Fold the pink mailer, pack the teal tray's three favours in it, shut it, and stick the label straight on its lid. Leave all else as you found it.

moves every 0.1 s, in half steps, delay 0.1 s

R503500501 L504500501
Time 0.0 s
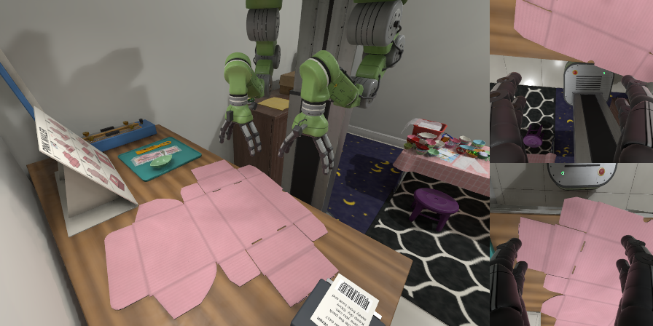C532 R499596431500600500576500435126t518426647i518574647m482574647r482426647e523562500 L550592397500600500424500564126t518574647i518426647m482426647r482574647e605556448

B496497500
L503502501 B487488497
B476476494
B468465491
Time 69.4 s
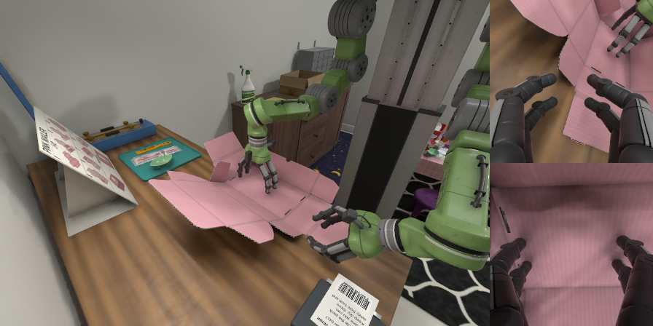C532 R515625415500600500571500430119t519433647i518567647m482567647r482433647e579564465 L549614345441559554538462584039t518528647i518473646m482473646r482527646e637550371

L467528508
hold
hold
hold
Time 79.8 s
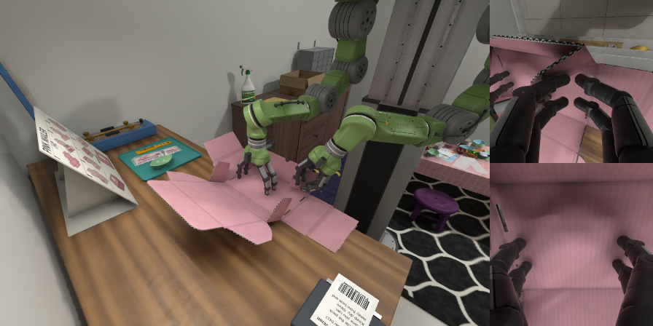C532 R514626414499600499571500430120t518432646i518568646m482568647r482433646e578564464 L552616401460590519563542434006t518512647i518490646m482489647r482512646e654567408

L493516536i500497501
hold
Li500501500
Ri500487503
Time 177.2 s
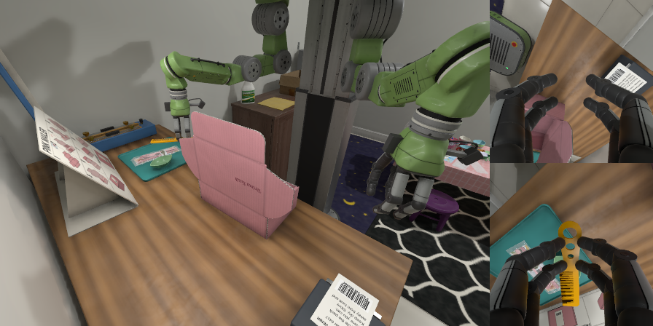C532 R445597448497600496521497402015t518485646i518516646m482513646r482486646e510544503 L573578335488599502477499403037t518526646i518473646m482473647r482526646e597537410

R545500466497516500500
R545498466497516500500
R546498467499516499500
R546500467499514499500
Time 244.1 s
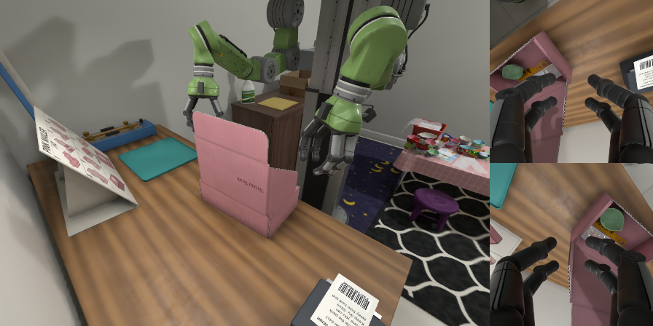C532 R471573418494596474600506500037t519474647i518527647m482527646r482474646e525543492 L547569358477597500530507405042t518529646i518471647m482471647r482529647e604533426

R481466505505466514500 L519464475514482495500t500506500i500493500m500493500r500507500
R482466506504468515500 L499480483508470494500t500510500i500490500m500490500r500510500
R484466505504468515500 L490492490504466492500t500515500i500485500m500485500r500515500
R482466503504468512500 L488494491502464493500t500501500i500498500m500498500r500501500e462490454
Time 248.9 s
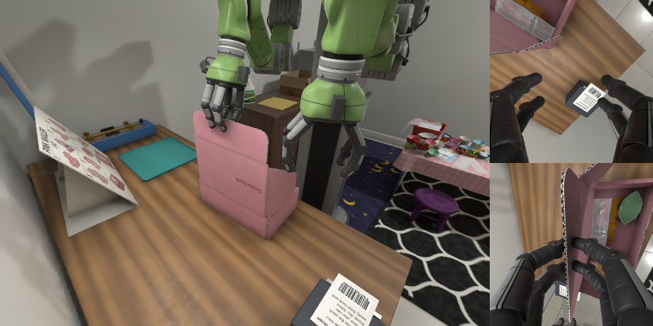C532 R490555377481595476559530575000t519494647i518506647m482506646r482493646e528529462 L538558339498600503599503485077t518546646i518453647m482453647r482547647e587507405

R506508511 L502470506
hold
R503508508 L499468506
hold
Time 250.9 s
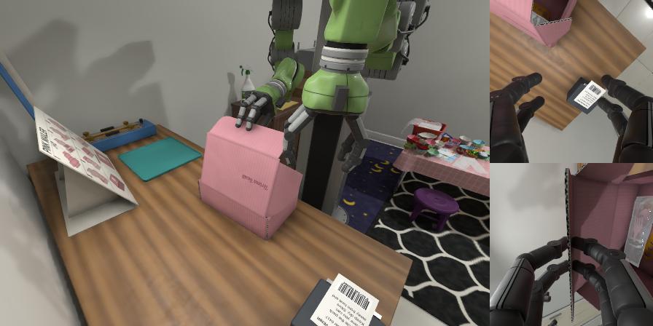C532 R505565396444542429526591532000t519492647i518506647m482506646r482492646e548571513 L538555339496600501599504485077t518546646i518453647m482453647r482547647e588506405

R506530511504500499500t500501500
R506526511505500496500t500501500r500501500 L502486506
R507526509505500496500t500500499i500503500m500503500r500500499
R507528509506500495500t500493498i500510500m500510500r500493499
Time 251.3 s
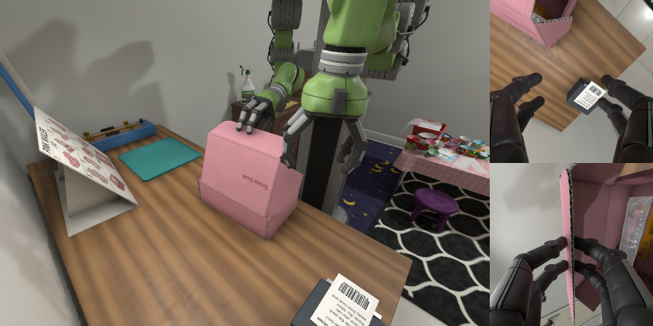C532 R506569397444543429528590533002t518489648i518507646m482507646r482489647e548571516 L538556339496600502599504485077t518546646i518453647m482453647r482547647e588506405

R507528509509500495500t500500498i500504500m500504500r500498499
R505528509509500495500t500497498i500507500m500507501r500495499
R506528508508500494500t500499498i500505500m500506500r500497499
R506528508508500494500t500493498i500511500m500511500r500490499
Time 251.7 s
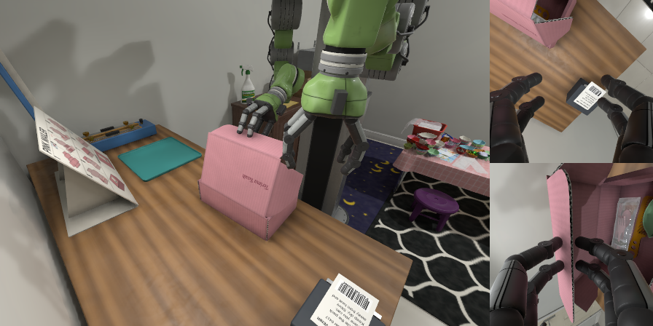C532 R507573398446548431530588538017t518481647i518514646m482514646r482481646e548571516 L538557339496600502599504485077t518546646i518453647m482453647r482547647e588506405

R505526506509500493500t500497499i500506501m500506501r500495500
R504528505508500494500t500495499i500509500m500509501r500491500
R504528505509500495500t500496499i500507500m500507501r500492500 L501480504
R501530504509500495500t500493499i500509500m500509500r500490500
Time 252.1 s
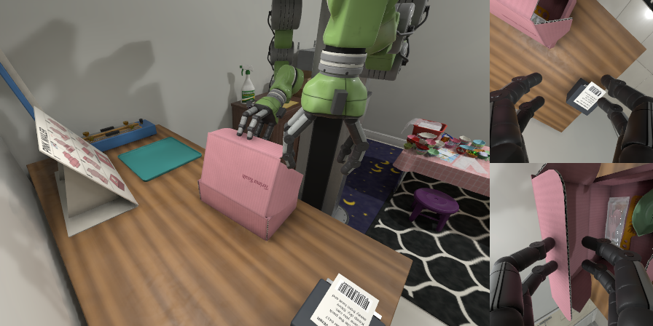C532 R507577399448553434534585541037t518470646i518523647m482524647r482470646e548571516 L538557339496600502599504485077t518546646i518453647m482453647r482547647e588506405

R501528502506500495500i500507500r500492500
R501528502506500495500t500497500i500506500m500506500r500494500
R501526502506500495500t500499500i500506500m500505500r500495501
R500526503506500495500t500499501i500498500m500498500r500498501
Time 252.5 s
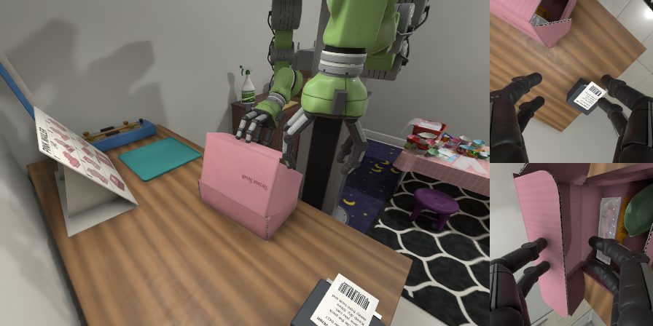C532 R507581399449558436536582545056t518460646i518532647m482532647r482459646e548571515 L538557339496600501599504485077t518546646i518453647m482453647r482547647e588506405

R500526500509500495500t500507500i500490498m500490498r500510500
R499524498509500495500t500510499i500493498m500493498r500514499
R499524498508500494500t500510499r500516499
R499524498508500494500t500508499i500499499m500499499r500517498
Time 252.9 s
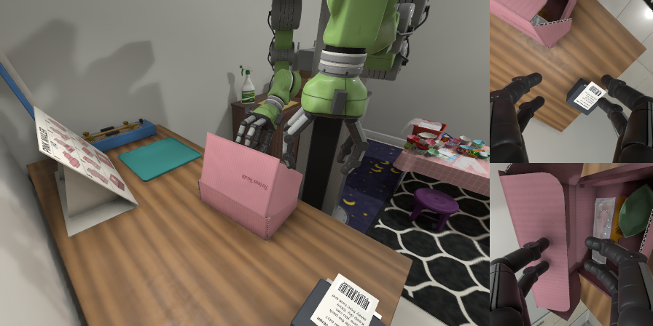C532 R507584398451561438538579548043t518466646i518525645m482525645r482461646e548571514 L538557339496600501599504485077t518546646i518453647m482453647r482547647e588506405

R499522498t500497501i500510502m500510502r500502501
R498516501506500498500t500493502i500512502m500512502r500495502
Rt500493501r500491502 L502480506
Rr500494501
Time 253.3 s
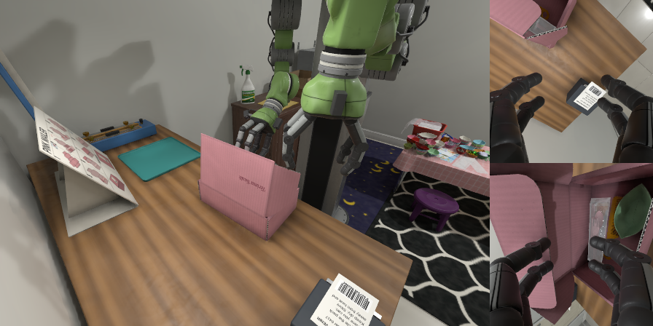C532 R506587398453564440540577550054t518464647i518534647m482534647r482464647e548571512 L538557339496600502599504485077t518546646i518453647m482453647r482547647e588506405

R502504503500500500500
hold
Ri500501500r500501500
R502496503t500498500i500503500m500502500r500501500
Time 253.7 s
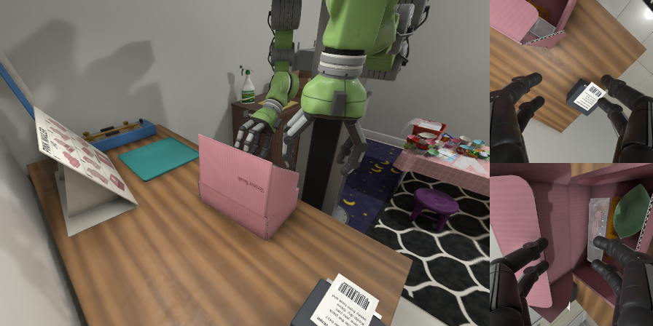C532 R507587398453564440540577550058t518463646i518537647m482537647r482459647e548571512 L538557339496600502599504485077t518546646i518453647m482453647r482547647e588507405

R506460508503500498500
R509424511508502494500t500497500i500503500m500504500r500500499
R502422509509510488500t500497500i500502500r500499500
R495440506506518485500i500502500m500503500r500498500
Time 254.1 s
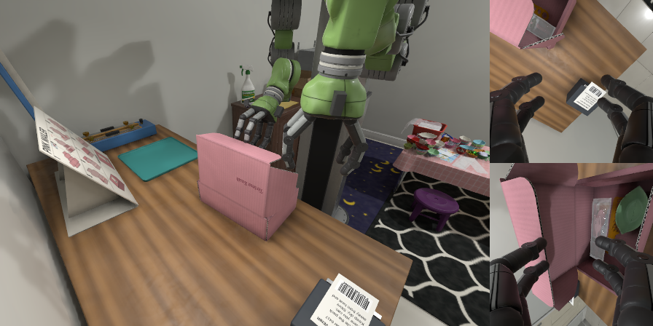C532 R507576399454567442543574552064t518460646i518540647m482540647r482459647e547569510 L538557339496600502599504485077t518546646i518453647m482453647r482547647e588507405

R488460507502526483500t500498500i500502500
R486472508501532482500t500498500
R486478511499534483500m500501500
R487478513499534483500t500498500i500501500m500501500 L502476506494500502500
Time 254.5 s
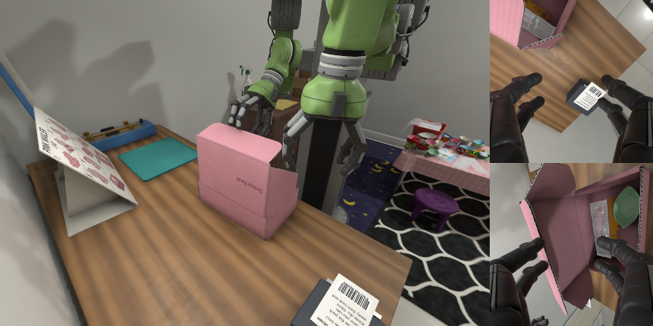C532 R504568401452574454564566540068t518457646i518542647m482542647r482457647e546562499 L538557339497600502599504485077t518546646i518453647m482453647r482547647e588507405

R487480513499534483500t500499500i500501500
R486478511499534483500i500502500m500502500r500499500 L501474504
R486480511499534483500
R486478511498534484500e479470440
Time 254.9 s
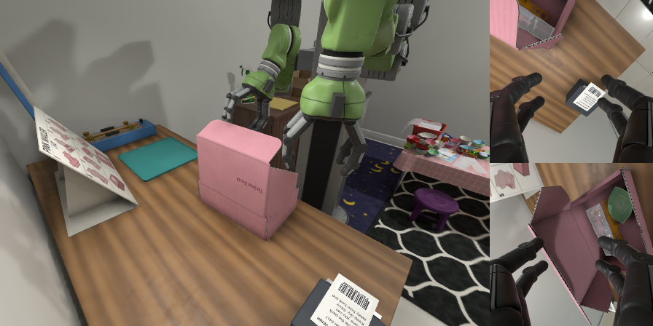C532 R501564403452579463578558523070t518457646i518543647m482543647r482457647e545558494 L538558339498600502599503485077t518546646i518453647m482453647r482547647e587507405

R487480513498534484500
R487480513499532483500t500499500i500501500m500501500r500499500
R487478513499532483500
R487480513499534483500i500501500m500501500r500498500
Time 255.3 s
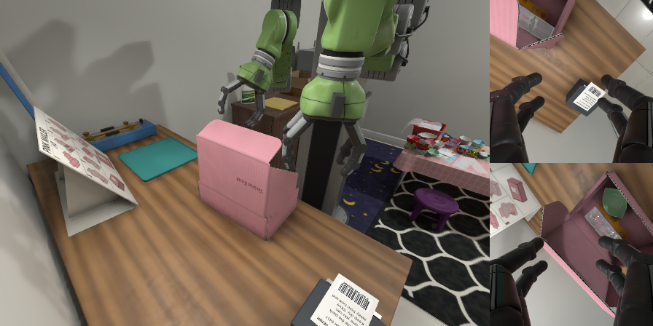C532 R497559405454585474588548502071t518456646i518544647m482544647r482457647e542551488 L538558339497600502599503485077t518546646i518453647m482453647r482547647e587507405

R487480513499534483500t500499500i500501500m500501500r500499500
R485480514498534484500t500499500i500501500r500499500
R485480514497534482500i500501500m500501500r500499500
R485482514498534481500t500499500i500501500m500502500
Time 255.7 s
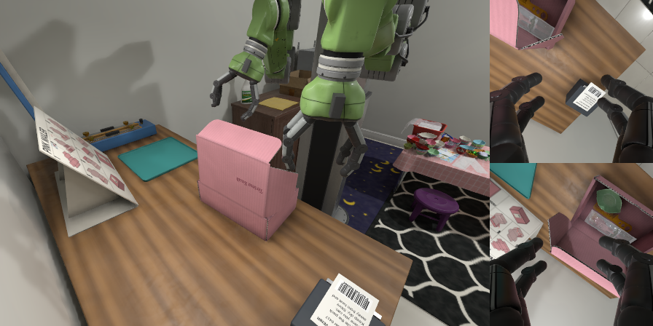C532 R494555407459590483590537479073t518455646i518544647m482544647r482455647e540542484 L538558339498600502599503485077t518546646i518453647m482453647r482547647e587507405

R487482513499532483500i500501500
R485486509498532484500i500501500m500501500
R479490506498534484500
R476496501499534483500t500499500i500501500r500499500
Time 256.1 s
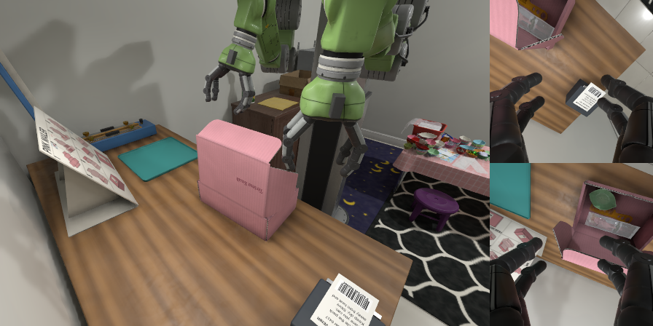C532 R490551408469595492585523453075t518455646i518545647m482546647r482455647e535529481 L538558339498600502599503485077t518546646i518453647m482453647r482547647e587507405

R472504494499532483500
R469508489497532482500
R466512486497534482500
R465514484498534484500
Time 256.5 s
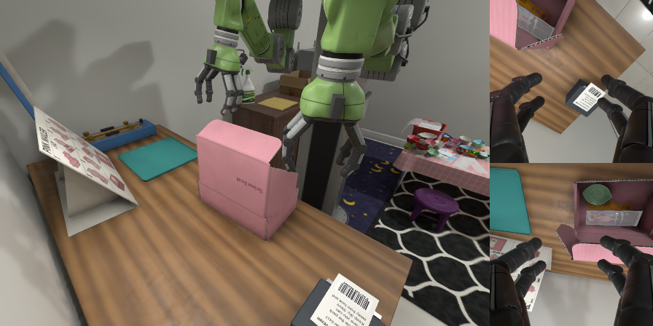C532 R483552405479598496575513436076t518454646i518546647m482546647r482454647e530523477 L538558339498600502599503485077t518546646i518453647m482453647r482547647e587507405

R464516483498532484500
R464516483498532484500
R464510483495534484500
R464504483493534485500e438474447
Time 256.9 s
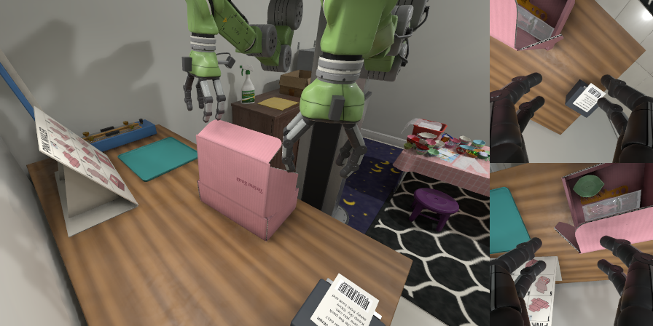C532 R475555400491600499558505419076t518454646i518546647m482546647r482454647e521516470 L538559340498600502599502485077t518546646i518453647m482453647r482547647e587507405

R464502483492532486500e436480443
R468500485493530488500e438482447 Le479482473
R481492492492520493500e454482457 L502464503
R496486501e471486469
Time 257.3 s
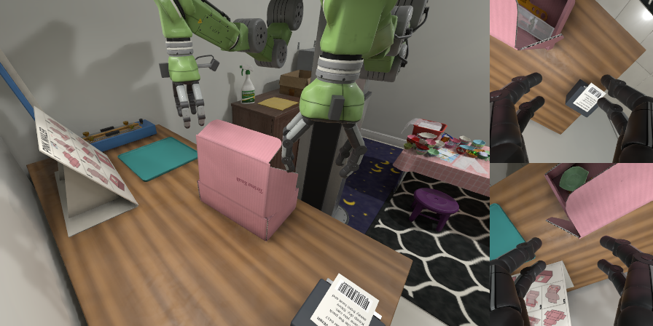C532 R467557396502600498538497407076t518454646i518546647m482546647r482454647e512512465 L538558339498600502599502485077t518546646i518453647m482453647r482547647e587507405

R505482506e479490473
Re482488473
hold
hold
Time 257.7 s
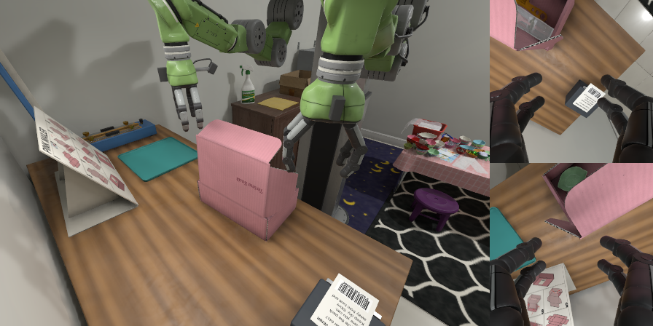C532 R467559396503600498537497407076t518454646i518546647m482546647r482454647e511512464 L538558340498600502599502485077t518546646i518453647m482453647r482547647e588507405

R502472499 L461472525492500506500
R500478497492500506500 L427482549
R498486497 L416488558492500506500
R497498500 L427494549493500508500
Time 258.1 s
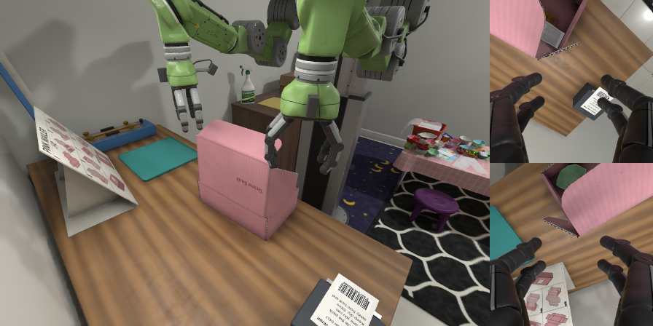C532 R467559395502600497537497407076t518454646i518546647m482546647r482454647e511513464 L528560346498600502599503484077t518546646i518453647m482453647r482547647e584507407

R499516498492502503500 L452510530
R502534499t500501500i500499500 L478522507t500498500i500502500m500502500r500498500
R506534498494504505500t500505500i500494500m500494500r500506500 L493524501493496508500t500495500i500506500m500506500r500494500
R509524498495506504500t500502500i500498500m500498500r500502500 L497512502493494508500t500498500i500501500m500502500r500498500
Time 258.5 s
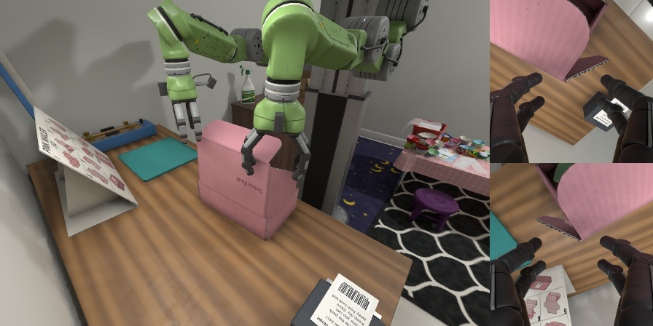C532 R466570394502600496535496407073t518455646i518544647m482545647r482455647e511520464 L520571351497600502599503486073t518544647i518455647m482455647r482545647e579513410

R511506501494510502500t500504500i500495500m500495500r500505500 L498494507493490508500t500499500i500501500m500501500r500499500
R514494505494512502500t500512499i500484498m500484498r500516498e486498475 L496476508493486508500t500491500i500512499m500512499r500488499
R514486505494514502500t500505500i500496500m500495500r500505500e486494475 L494468512493486508500t500498500i500502500m500502500r500498500
R515484503496514501500t500506499i500492499m500492499r500508499e486488475 L494466512493486508500t500495500i500505500m500505500r500495500
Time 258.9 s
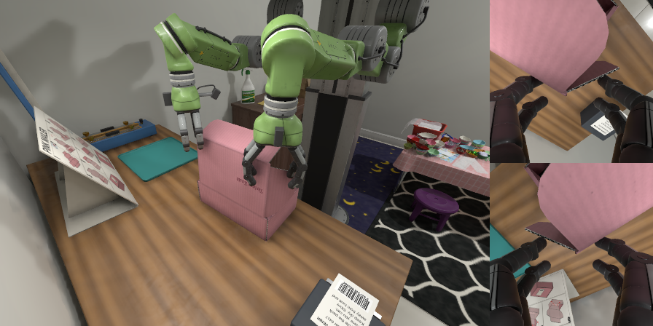C532 R467574394501600496529495404056t518463646i518535646m482535646r482465646e512523464 L520576353497600502600503493062t518539647i518461647m482461647r482538647e579516411

R514482502496516501500t500514498i500483497m500483497r500517497 L495466509493486508500i500503500m500503500r500497500
R515486503496516501500t500502500i500498500m500498500r500502500 L495468509493486508500t500489499i500515498m500515498r500485498
R515490503496514501500t500499501i500501501m500501501r500499501 L495470509493486508500t500482496i500525494m500525494r500475494
R518494504496514501500t500499501i500502502m500502502r500498502 L496474511496486508500t500474493i500534488m500533488r500467488
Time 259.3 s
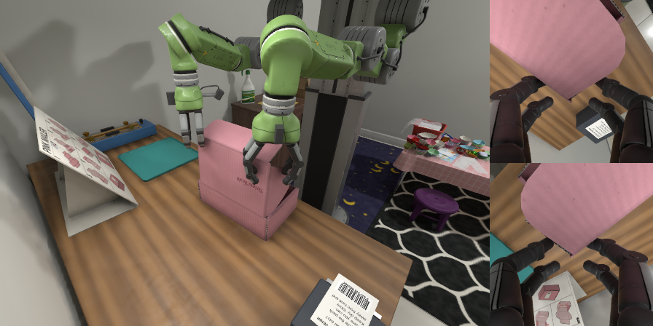C532 R469573394501600495518495402043t518468646i518527645m482526645r482474645e513524465 L519576355496600501600504503049t518535646i518469646m482470646r482530646e580517413

R519498508493512501500t500508499i500491499m500491499r500509499 L498480514495486509500i500527490m500526490r500474490
R520504512488510501500t500518496i500478494m500478494r500522494 L503484518493488513500t500481495i500519494m500516495r500484495
R523514523481506502500t500525492i500469487m500469487r500531487 L512494526489494521500t500488498i500507500m500501503r500499503
R527528535474500502500t500501501i500508502m500509502r500491502 L521510534488502527500t500493500i500500502m500496504r500504504
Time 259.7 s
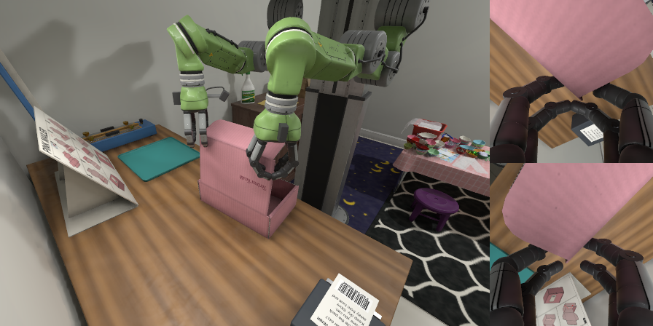C532 R472574394500599489510489401029t518473645i518518644m482515643r482485643e516527468 L519576357490599499599510512017t518520644i518487642m482494639r482506639e583519416

R528540539469496499500i500515504 L527526535490506530500t500498501i500498502m500493504r500507504
R525550536469492496500t500492503i500520505 L527540532493508531500t500500501i500496502m500491504r500509504
R522552531469488493500t501495501i500514502 L523554530496512531500t500501501i500496502m500491503r500509503
R516548528471488495500t501498501i500502500 L521554527498514530500t500502500i500496501m500493502r500508502
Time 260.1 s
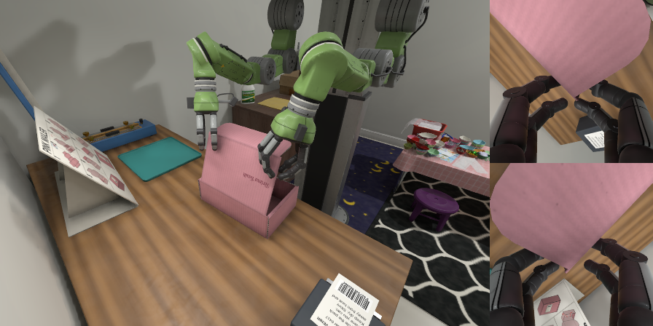C532 R478581400501595467514468406045t518470647i518531647m482527647r482473647e522542483 L523580363468595493594532507022t518521646i518482645m482486644r482514644e596531426

R512530519480492498500i500497500 L515538519500510520500i500497501m500494501r500506501
R506512511493496498500t500501500i500495499 Lt500501500e486570475
Rt500502500 Li500499501m500496501r500503501e477558467
Rt500503499i500497499 Lt501501501e474558467
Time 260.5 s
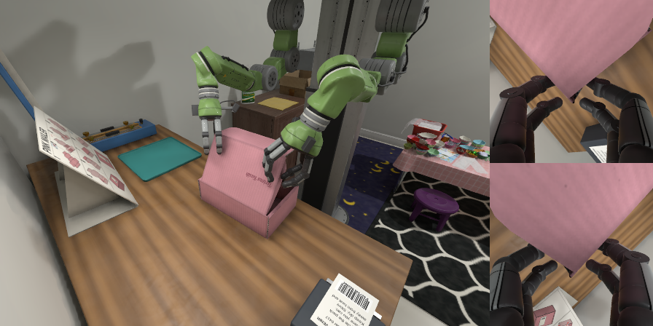C532 R479586403505590457518457411047t519468648i518531647m482528647r482471647e526550491 L525585365457590496590543502030t518524646i518478646m482480645r482520645e604538431

Rt500503499 L505508509r500502501
Rt500504499i500496500
hold
Rt499504499 Li500500499m500499500r500501500
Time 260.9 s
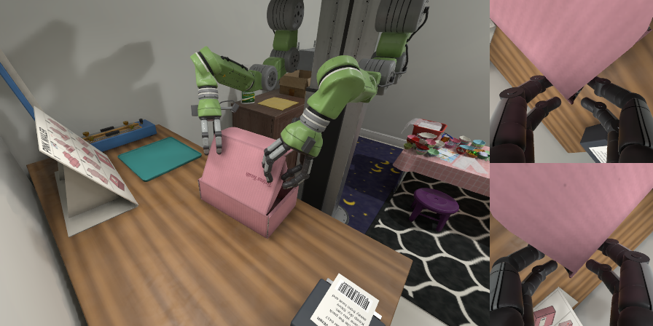C532 R479586403505590457518457411046t519469647i518531647m482529647r482471647e526550491 L525585366457590496590543502033t519525647i518477647m482478646r482522646e604538432

R504502505502500499500t499505499i500496499 L506508511500498497500
R503502508503500498500 L505508514502498496500
R503502510504500499500t500505499i500495499 L505508516502498496500r500501500
R504504512503498498500 L508510517503500498500i500500501e478506474
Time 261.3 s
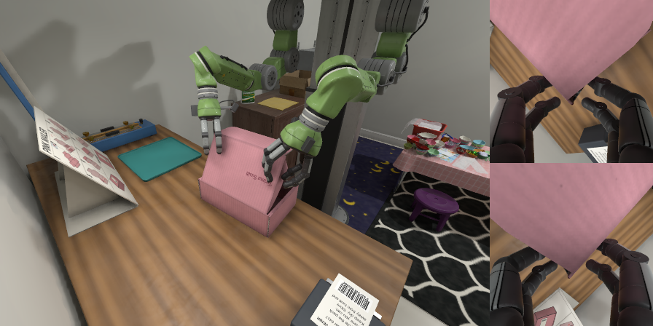C532 R479586403506591459517458411044t518470647i518530647m482529647r482471647e525550491 L525586367459591496591542503033t519525647i518476646m482477646r482523646e604538432

R509512515496496498500e476492473 L512516519501502504500e488526481
R512518519487494500500t501505499 L514522522497506512500m500499500
R516522521481492502500 L518526524495510516500
R517524522480490500500 L518528524493510518500
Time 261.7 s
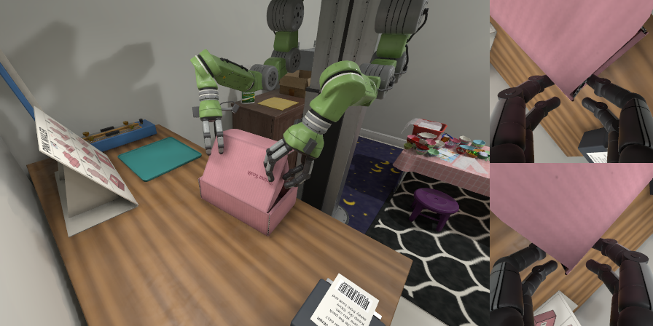C532 R481588406508589455520454414042t518471647i518529646m482529647r482471647e527551494 L527588369454589497589546501035t519525647i518474647m482477646r482524646e606542435

R514524522483490501500 L514528522493510518500
R515524519483490501500 L515528519495510516500
R513522517483488501500 L515526519494512515500
R513522517486488501500 L515526519494512515500
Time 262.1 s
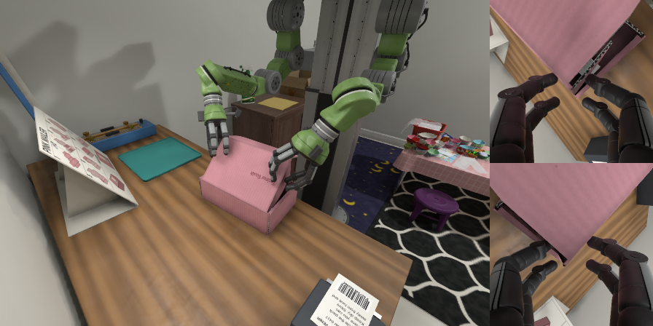C532 R483592409511582444527443422041t519471647i518528646m482529647r482471647e531557502 L529592373443582498582557492035t519525647i518474647m482476646r482524646e612547440

R513522517485490504500 L515526519493510513500
R515524516484492505500 L515528519491508515500
R512522516484492505500 L515526519490508513500
R512522516486492505500t499503499 L512526519490510513500
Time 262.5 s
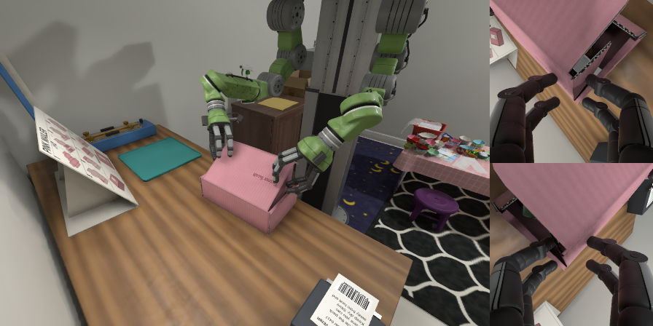C532 R486597411513576436534436431040t519472647i518528646m482529647r482471647e535561507 L531597376435576498575564483036t519525647i518474647m482476646r482524646e617552445

R509514511491494505500i500498500 L510518513
hold
L504506505
hold
R502500503503500500500t500500499i500501500m500503500r500497500e475484474 L502504506499500498500t499500500e481490469
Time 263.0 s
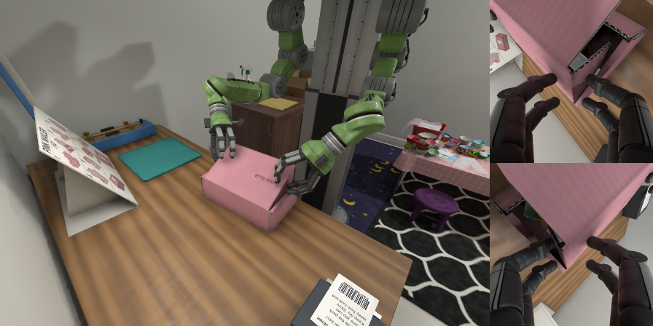C532 R487599413514572432538433436040t518472646i518528647m482529647r482471647e537563510 L532599377431573497571567478036t519525647i518473647m482476646r482524646e619554448

R498490504512496506500t500499500i500503500 L504492505497504487500t499500500i500501500
R495478506524492512500 L505480504496508472500t500501500i500499500
R492470509531490514500t501497500i500506500m500505500r500496500 L507472502495508464500t501501500i500499500m500498500r500502500
R489466509534490514500t501498500i500504500m500503500r500497500 L506468501495508464500t501500500i500501500m500499500r500501500
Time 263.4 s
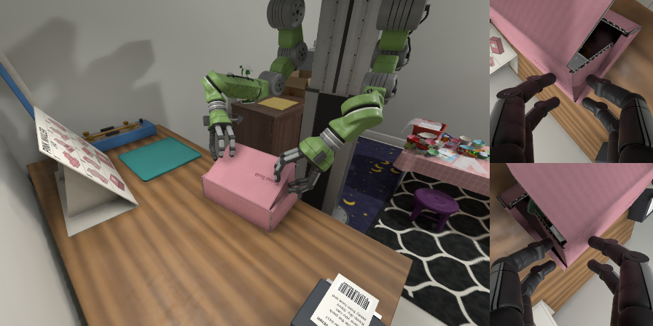C532 R485596414512581442544443430046t518469646i518531647m482531647r482469647e534558506 L533596377441581498578556474039t518526647i518471648m482476646r482524646e616548445

R480462500533492507500t500492500i500507500m500507500r500493500 L501464489501504466500t500501500i500500499m500498500r500502500e438472427
R473456491533498500500t500497500i500502500m500502500r500498500e451464437 L498458474509500470500t500503500i500498500m500497500r500503500e426458408
R467452483534504494500t500493500i500506500m500506500r500494500 L492458461513500475500t500508500i500493499m500491500r500509500
R465450481534510491500t500498500i500503500m500502500r500497500 L487470454512504480500t500513500i500488500m500486500r500514500
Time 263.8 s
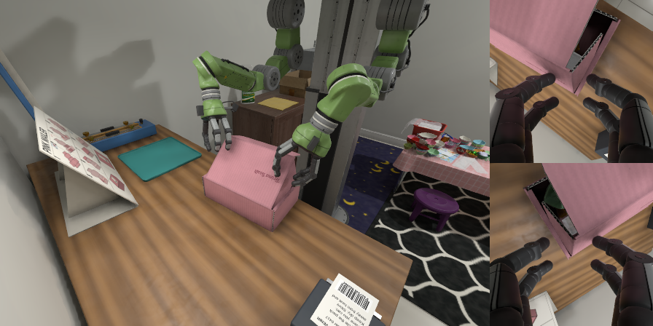C532 R481588414511591460549460422057t518464646i518536647m482536647r482464647e528552497 L533589374460591500588539473041t519527647i518471647m482474646r482526646e609543437

R477446490524520494500t500496500i500505500m500504500r500496500 L482500448505512494500t500512499i500489499m500486500r500514500
R496454501515530496500t500499500i500501500m500501500r500499500 L480530448496522508500t499500500i500500499m500498500r500502500
R503456508512534499500m500501500r500499500 L479546450491526517500t500501500i500499500m500497500r500503500
R503454508510536500500t500501500i500499500m500499500r500501500e481452462 L476550450489528521500t500502500i500498500m500498500r500502500
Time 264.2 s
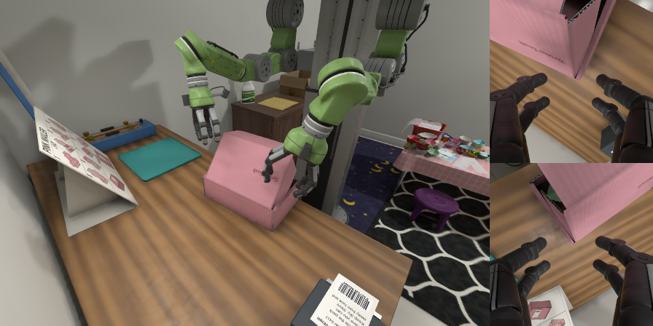C532 R475578411512596476535473410064t519460646i518540647m482539647r482461647e520539487 L528589362466594508588535467063t519539646i518460646m482461646r482539646e599537423

R502456506510536500500t500505500i500493499m500493499r500507499e481450462 L474554447487528523500
R504460502510536500500t500502500i500498500m500498500r500502500 L472554448489526521500i500498500
R512464499510536500500t500504499i500494499m500494499r500506499 L473554468491520517500
R524470499510534500500t500499500i500502500m500502500r500498500 L471550492491512512500r500501500
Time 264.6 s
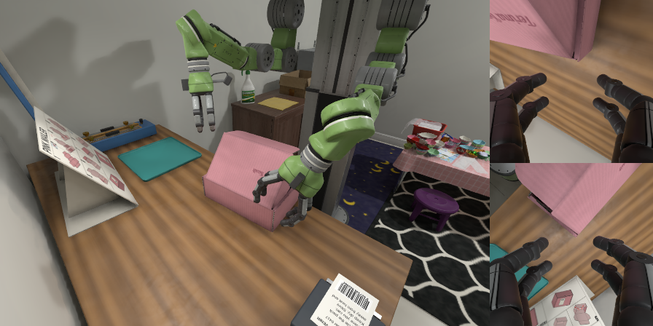C532 R475567411505598481506481402057t519463646i518536646m482536646r482464646e521528485 L520600349454588511571545446066t519541646i518459647m482459646r482540646e594541410

R550480496510534500500 L472552516495506506500
R574490491510536497500 L471550530
R584498488510536497500 L471550538
R586500484510534500500e513496452 L473546534e469492476
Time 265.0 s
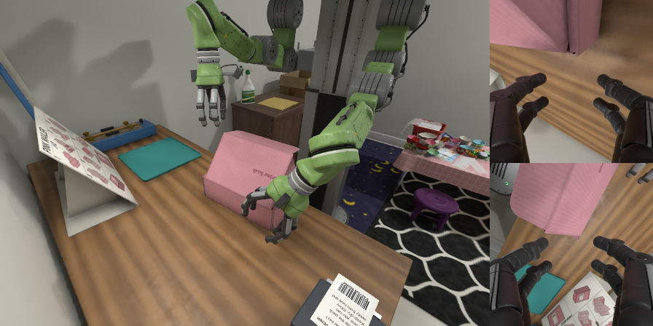C532 R484563408502599487483487402059t519463646i518537646m482537646r482463646e525524483 L514609350451586512567546442066t519541646i518459647m482459646r482541646e592543410

R586502484510534500500e512506447 L486530524e468494475
R586504481509534498500e514498449
R588512477509532498500e515490448 L505500509
R593522473509530498500e513496439
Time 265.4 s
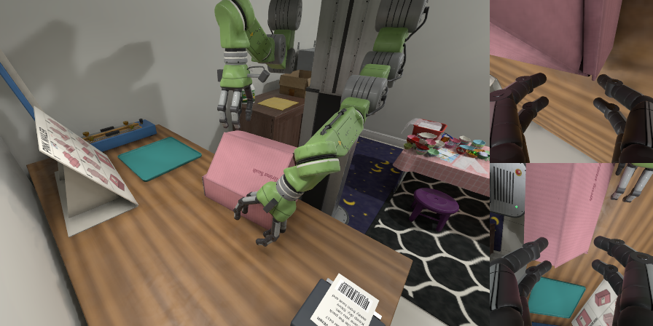C532 R501563403500600494459494409059t519462646i518538646m482537646r482463646e532523480 L509616354451586511567546442066t519541646i518459647m482459646r482541646e590545411

R596534471509528498500e515510435 Le475480468
R588534470507524499500e515508435
R555522483503516500500
hold
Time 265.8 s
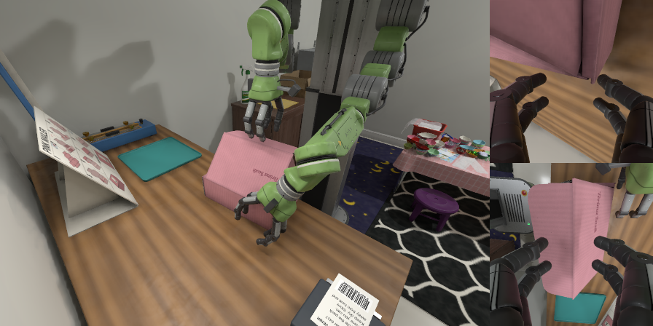C532 R520569396500600500441500419059t519462646i518538646m482537646r482463646e539524473 L510616354451586511567546442066t519541646i518459647m482459646r482541646e590545411

hold
R500502510
hold
hold
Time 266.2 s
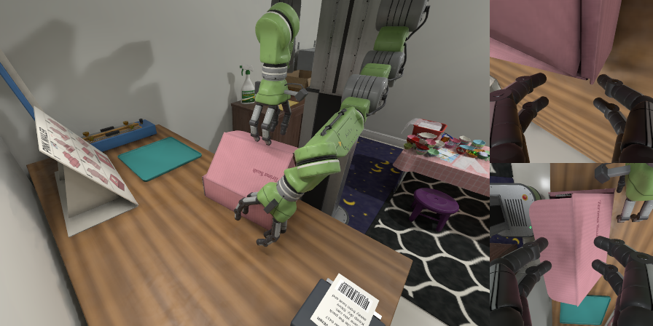C532 R522569395500600500439500421059t519462646i518538646m482537646r482463646e540524473 L510617354451586512567546442066t519541646i518459647m482459646r482541646e590545411

L502496503
R502504506
hold
hold
